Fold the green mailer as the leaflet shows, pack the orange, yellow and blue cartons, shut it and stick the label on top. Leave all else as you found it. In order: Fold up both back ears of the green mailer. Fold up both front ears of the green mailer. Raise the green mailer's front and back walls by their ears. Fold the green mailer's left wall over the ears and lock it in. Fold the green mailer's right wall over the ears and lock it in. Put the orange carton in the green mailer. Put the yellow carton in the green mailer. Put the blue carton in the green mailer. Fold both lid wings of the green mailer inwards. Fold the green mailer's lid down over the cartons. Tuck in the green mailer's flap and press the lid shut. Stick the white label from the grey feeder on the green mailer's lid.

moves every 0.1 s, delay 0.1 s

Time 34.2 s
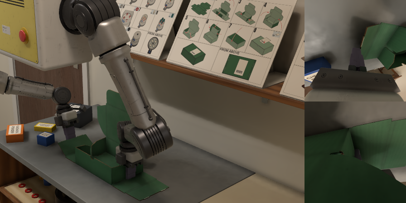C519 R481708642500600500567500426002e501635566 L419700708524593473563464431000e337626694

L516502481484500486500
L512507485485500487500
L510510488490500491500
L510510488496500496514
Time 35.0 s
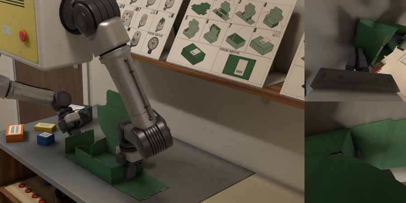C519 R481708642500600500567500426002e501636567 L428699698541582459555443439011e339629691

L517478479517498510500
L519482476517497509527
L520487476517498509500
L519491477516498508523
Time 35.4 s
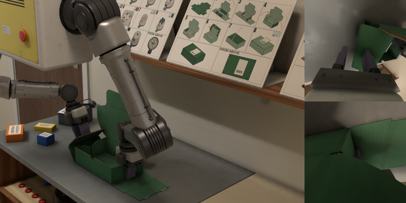C519 R481708642500600500567500426002e501636567 L435689691529594482563467430047e342632684

L517495480512499507500
L514499483507500504520
L512506486501500500500
L510512488497500497496
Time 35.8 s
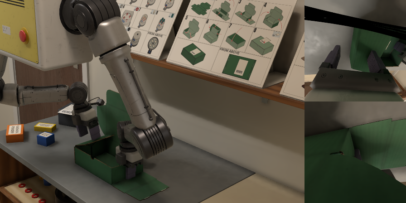C519 R481708642500600500567500426002e501636567 L442687682521598498566485427079e351637676

L507515492495500496500
L505515494495500496479
L502513496
L501512498500500501472
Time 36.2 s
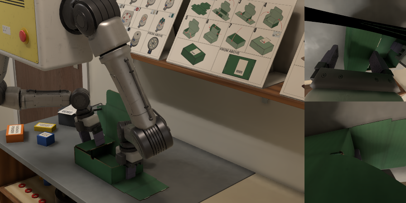C519 R481708642500600500567500426002e501636567 L446692678526596493565477428082e353638674

L499513500503500505500
L498515501504501508483
L497516502505501510500
L497518502505500511490
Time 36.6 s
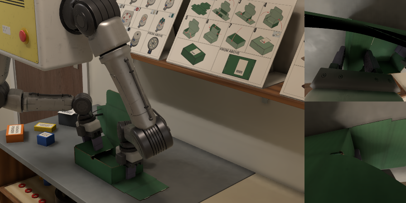C519 R481708642500600500567500426002e501635567 L446697678520598495566483427047e356639674

L497517503505500511493
L498516501504500510487
L497510502502500507500
L495504504499500503475
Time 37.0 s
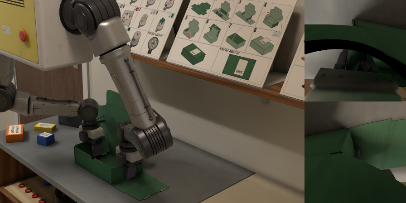C519 R481708642500600500567500426002e501636567 L445704679505600502567498426038e363641673

L493499506499500501500
L493498507500500501460
L494498506
R500507497499500500500 L495499506
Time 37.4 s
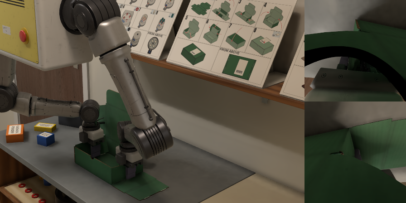C519 R481708642500600501567500426002e501636567 L444705680502600501567499426026e363641674

hold
L499499501500500500497
hold
hold
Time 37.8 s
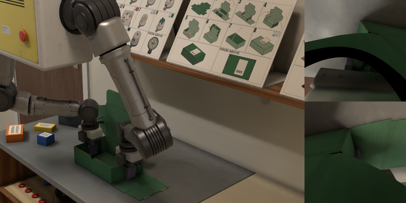C519 R481708642500600501567501426002e501636567 L442705682501600501567500426009e362641674

L500503501
L500507500
L500510500
L500512500500500500496
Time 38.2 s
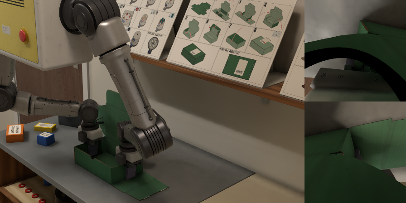C519 R481708642500600500567500426002e501635567 L442705682501600501567500426010e362641674

L499514500
R500506497500500500527 L499515499500500500509
L500514499
hold
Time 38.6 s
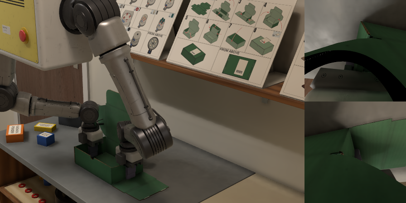C519 R481708642500600500567500426002e501635567 L442707682501600501567500426009e363641674

hold
hold
R502507495
L500512500501500499500
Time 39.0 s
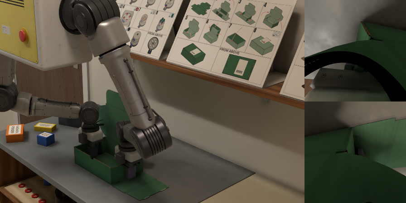C519 R480708643500600501567501426022e500636567 L442707682501600500567500426009e363641674

hold
R505504491
R505490490
R504472489
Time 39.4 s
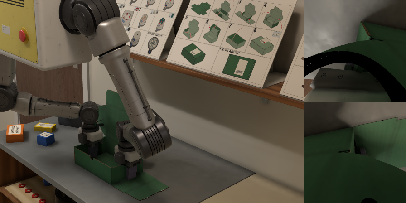C519 R480708643500600501567501426029e500636567 L442707682501600500567499426009e363641674

R502455492
R505451490499499500470
R517464478e522484477
R530482466e525477467
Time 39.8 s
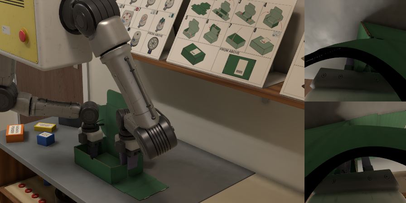C519 R481693639500600500567500426029e505633561 L442707682501600501567500426009e363641674

R538496458e523473460
R538502458e519472461
R536512460e515475466
R534520463e511478472
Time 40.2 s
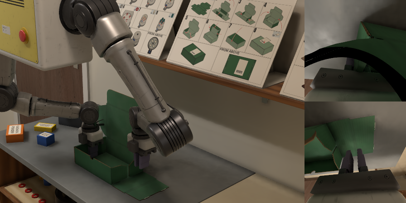C519 R495689624500600500568500426010e514623547 L442707682501600501567500426009e363641674

R529524467
R523521474
R514513485
hold
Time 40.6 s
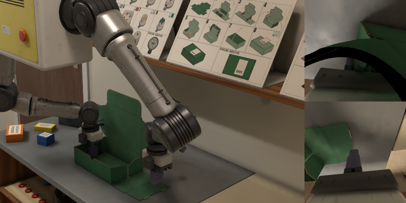C519 R507698611500600500568500426000e517616538 L442707682501600501567500426009e363641674

hold
hold
R500509499
R500517498500501500500
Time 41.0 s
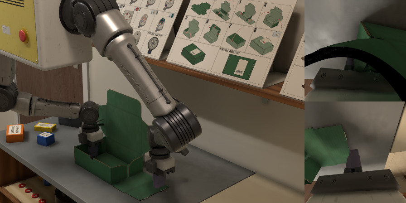C519 R508699609500600500567500426000e517615537 L442707682501600501567500426009e363641674

R500521498
R500519498
R499515500
R498510501
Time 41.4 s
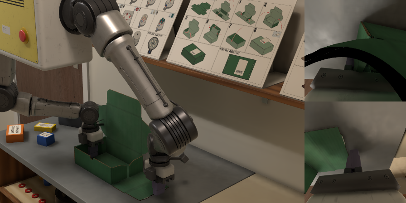C519 R507707609500600500567500426000e515618539 L442707682501600501567500426009e363641674

R496505505
R495500507501500501500
R494492507506500505500
R497484504511500510500
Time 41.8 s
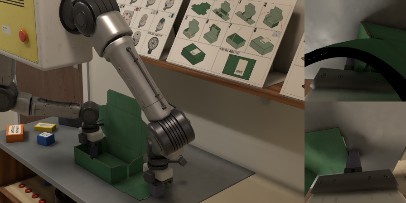C519 R506709610500600500567500426000e513620541 L442707682501600501567500426010e363641674

R497480503514500513500
R495483505515500513500
R492487508515500513500
R490489511515500513500 L499512499
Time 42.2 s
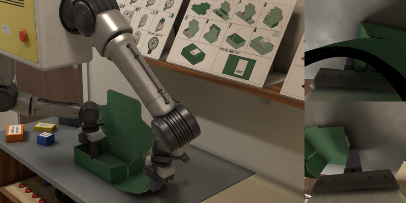C519 R505702612484597517565524428000e516614535 L442707682501600501567500426010e363641674

R487491514515500514500
R485494516515500514500
R483502518515500514500
R482510519515500513500
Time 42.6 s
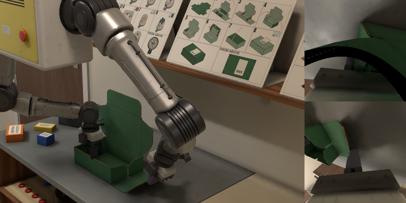C519 R501698616467587536558549435000e519610533 L442707682501600501567500426010e363641674

R486515516510500508500e495513512
R492509509504500503514e498508509
R493498507497501496500
R492485507493502490528
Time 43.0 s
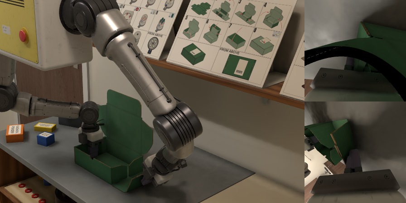C519 R496702622457576548551565443000e517614536 L442707682501600501567500426010e363641674

R490477509490502487500
R487475512488502485529
R483478516488502483500
R480481520488503483525
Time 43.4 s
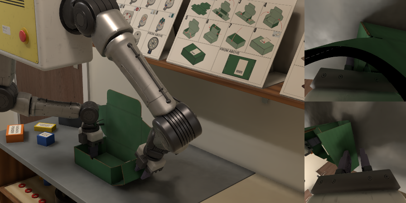C519 R492694626471588539559548435031e516615536 L442707682501600501567500426010e363641674

R479486522489503483500
R480490522490502484521
R483494520491501487500
R486498517494501492520
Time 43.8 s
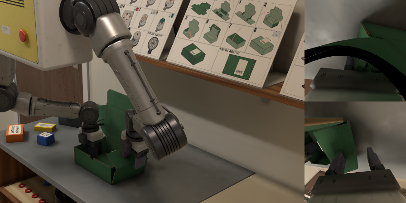C519 R484687635494596526565523428064e508626545 L442707682501600501567500426009e363641674

R489504514498500497500
R490511511502500501497
R492514508504500504500
R495515505505501505479
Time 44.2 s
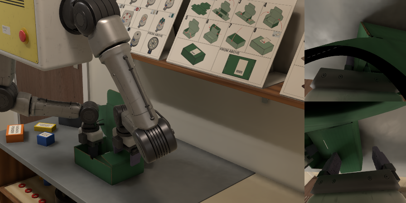C519 R478689641499598522566517427084e503632553 L442707682501600501567500426009e363641674

R497514503
R499513501500500500475
R500512500496499498500
R501514498493499497486
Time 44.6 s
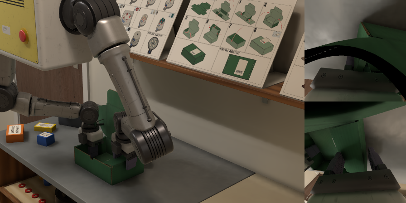C519 R477694643495596526565523428061e501633554 L442707682501600501567500426009e363641674

R503516497490499496500
R503517496488500496493
R503516496488500496500
R503516496489500496486e499504518
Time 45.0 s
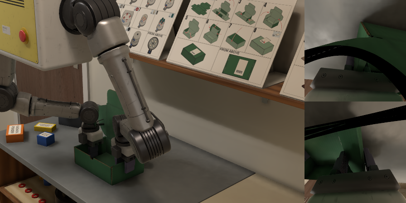C519 R477700643499599513567511426040e499635560 L442707682501600501567500426009e363641674

R504511495492500498500
R505504494495500500481
R506501493
R505499494500500500490
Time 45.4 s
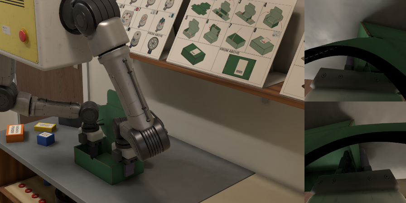C519 R478705641502600502567500426021e499636565 L442707682501600501567500426009e363641674

R505499494500500500492
R505499494499500500493
R504500495499500500494
R504500496499500499497
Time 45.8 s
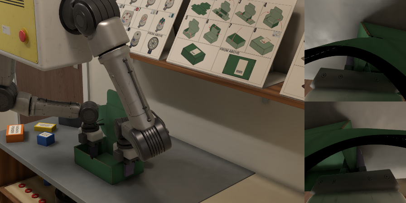C519 R479704640501600502567501426010e500635563 L442707682502600501567499426009e363641674

R504500496500500499495
hold
R504502496
R504505496
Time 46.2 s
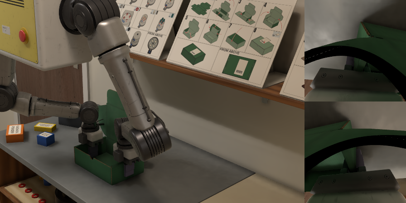C519 R479705640501600501567500426009e500635563 L442707682502600501567500426009e363641674

R504509496
R503513496
R503516496
R504520496500500500518 L499512499500500500516
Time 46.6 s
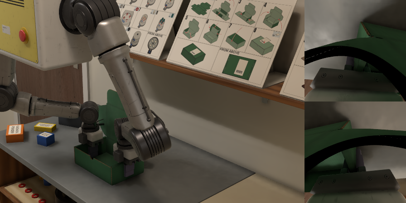C519 R479705640501600501567500426008e500635564 L442707682501600501567500426009e363641674

R503521496
hold
hold
hold
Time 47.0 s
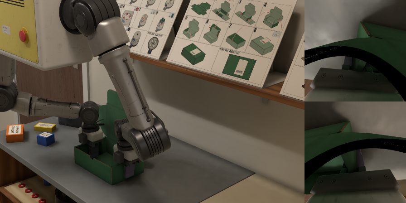C519 R480706640501600501567500426008e499636564 L443707682502600501567500426021e363641674

hold
hold
R505512494497500495500 L497513500504500504500
R508512492492501491500 L496513501509500508500
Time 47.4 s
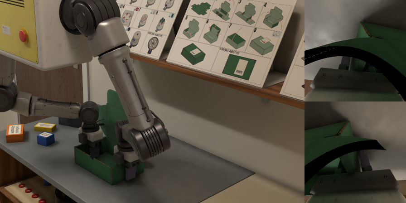C519 R479707640500600500567500426026e499636564 L443707682502600501567499426025e363641674

R508512492493501491500 L497513500509500507500
R506513494497500494500
R503507497502500499500 L501507495499500499500
R501498499506500503500 L503499493495501496500
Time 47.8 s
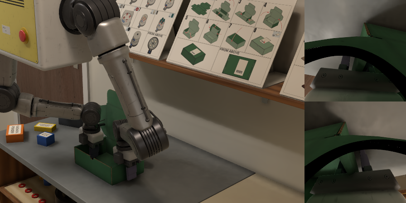C519 R481707639507599492567490426026e498637567 L442707683495599509567511426025e365642673

R501496499506500503500 L503496493495501496500
R501497498 L502497496
hold
hold
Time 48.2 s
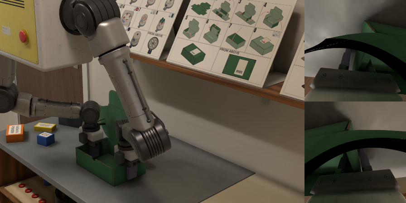C519 R481706638503600498567496426026e499636564 L443706681499600503566503425026e363642674

hold
hold
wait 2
R500502500 L500502500
hold
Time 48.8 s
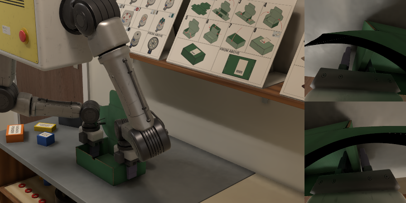C519 R481705639503600499567497426026e499636564 L443706681499600504567503425026e363642674

hold
R500485501 L500485500
R499468501 L500468499
R499456501e512494496 L500455499
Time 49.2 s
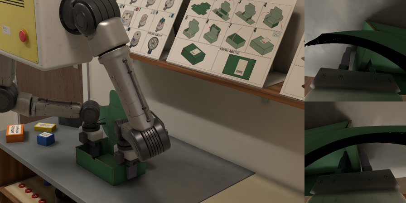C519 R480704639503600499567497426026e499636563 L443704681499600504567503425026e363642674

R500454499500500500474 L497454500500499500540
R503461494503500503500 L484465508500494500540
R507471488507500507500 L468480517500489500540
R510481480510500510500 L457494523500485500540
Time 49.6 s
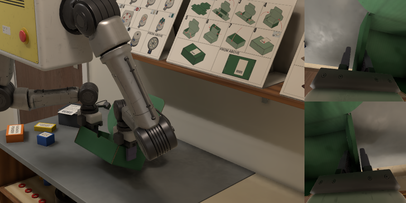C519 R481686638502600501567499426026e504633560 L441686682500600503569503427026e359640674

R519487470511500510500 L448502535502482502540
R500500500500500500500 L500500500500500500520
R501503504497499497500 L502502506501499501500
R496499511501499501500
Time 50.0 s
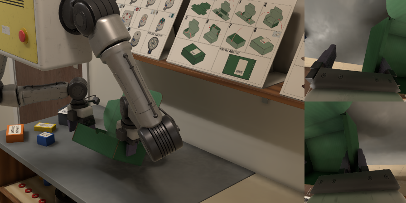C519 R481681634495599508566510425014e506630553 L434683681503600500574498432094e351638673

hold
hold
hold
R498499505504502503500 L498502501
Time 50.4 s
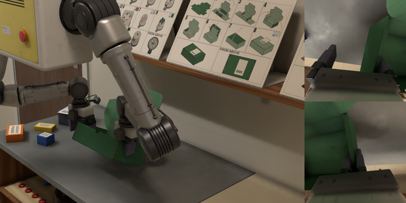C519 R480682636497600506567506426010e505631555 L435683682503600499574496433094e352638673

R499505502508502498500 L502497496
R500511500511503492500 L505492492
R499515500512504489500 L504488492
R499516498511503486500 L501485495
